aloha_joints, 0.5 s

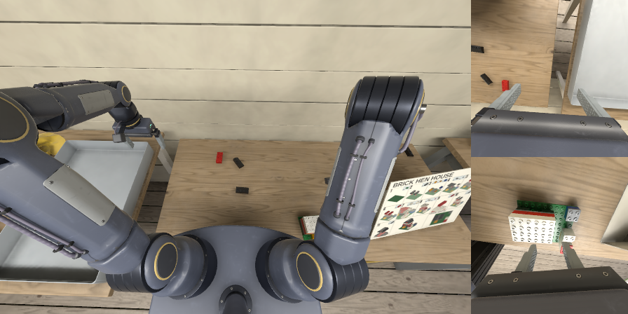R joints -10 44 -56 131 19 20 112, 223 -371 120, -26 -8 -96, 29 -96 0, 50. L joints 1 18 -14 98 -17 60 -6, 437 344 308, 0 0 -100, 0 100 0, 110. Torso joints 575. Base. Camera 43 2 836, 55 1 -83, 2 -100 0
[0.017, 0.321, -0.252, 1.709, -0.302, 1.051, -0.111, 1.00, -0.180, 0.769, -0.979, 2.285, 0.335, 0.345, 1.953, 0.45, 0.575, 0.000, 0.000, 0.000]

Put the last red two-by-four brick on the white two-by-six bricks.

[0.018, 0.320, -0.251, 1.709, -0.301, 1.051, -0.113, 1.00, -0.549, 0.922, -0.758, 2.240, 0.225, 0.247, 1.836, 0.45, 0.575, 0.000, 0.000, 0.000]
